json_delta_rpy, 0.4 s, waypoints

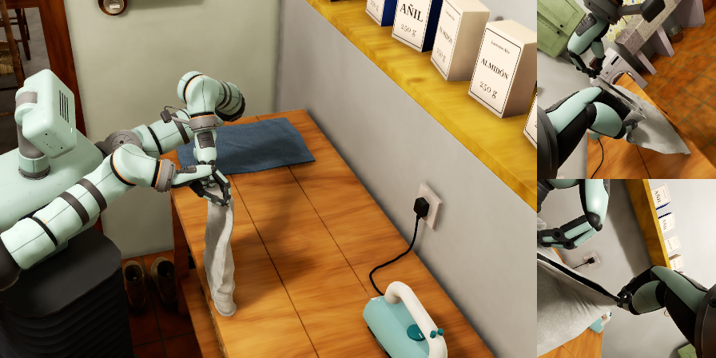R 538 157 1178, 56 28 -77, 38 74 55, 0, tips 11 37 103, 18 47 106, 3 43 104. L 417 227 1128, 1 -1 -100, -86 52 -1, 2, tips 14 -35 102, 17 -50 105, 4 -49 105. Camera 1198 -520 1924, -50 63 -59, 76 64 4

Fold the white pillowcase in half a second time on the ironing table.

{"right": {"position": {"x": 27.3, "y": 46.4, "z": -25.7}, "rotation": {"roll": 1.8, "pitch": -1.7, "yaw": 0.0}, "thumb": {"thumb_x": 3.0, "thumb_y": 13.0, "thumb_z": -5.5}, "index": {"index_x": -1.0, "index_y": -12.0, "index_z": -5.0}, "middle": {"middle_x": 0.2, "middle_y": -2.0, "middle_z": -0.9}}, "left": {"position": {"x": 27.8, "y": 47.4, "z": -26.1}, "rotation": {"roll": 0.1, "pitch": 0.0, "yaw": 0.0}, "grip": 0.00, "thumb": {"thumb_x": 1.2, "thumb_y": -14.3, "thumb_z": -6.2}, "index": {"index_x": -0.1, "index_y": 13.1, "index_z": -5.2}, "middle": {"middle_x": -0.6, "middle_y": 5.0, "middle_z": -2.0}}}
